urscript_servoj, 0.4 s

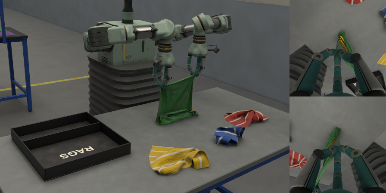R joints 105 28 -90 103 -114 115 38, 467 -97 193, 0 0 -100, -100 0 0, 0, tips 0 -7 147, 7 4 148, -7 3 147. L joints 108 30 -90 104 -112 116 36, 459 114 211, -1 0 -100, 100 0 -1, 2, tips 0 6 148, 8 -7 148, -8 -6 147. Torso joints 344. Base. Camera 1580 -1029 655, -75 56 -34, 59 81 4
servoj([1.8324, 0.4806, -1.5679, 1.8009, -1.9845, 2.0026, 0.6643]) # right
rq_move(255) # right
set_thumb([0.000, -0.007, 0.147]) # right
set_index([0.007, 0.004, 0.148]) # right
set_middle([-0.007, 0.003, 0.147]) # right
servoj([1.8817, 0.5229, -1.5754, 1.8215, -1.9463, 2.0277, 0.6342]) # left
rq_move(252) # left
set_thumb([0.000, 0.006, 0.148]) # left
set_index([0.008, -0.007, 0.148]) # left
set_middle([-0.008, -0.006, 0.147]) # left
set_torso([0.344])
set_base([0.000, 0.000, 0.0000])

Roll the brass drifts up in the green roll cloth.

servoj([1.8589, 0.4728, -1.5713, 1.7635, -1.9704, 2.0200, 0.6269]) # right
rq_move(189) # right
set_thumb([0.000, 0.020, 0.128]) # right
set_index([-0.028, -0.016, 0.117]) # right
set_middle([0.024, -0.014, 0.119]) # right
servoj([1.8979, 0.5158, -1.5811, 1.7896, -1.9396, 2.0378, 0.6044]) # left
rq_move(191) # left
set_thumb([0.000, -0.023, 0.128]) # left
set_index([-0.024, 0.014, 0.119]) # left
set_middle([0.024, 0.014, 0.120]) # left
set_base([0.000, 0.000, 0.0004])
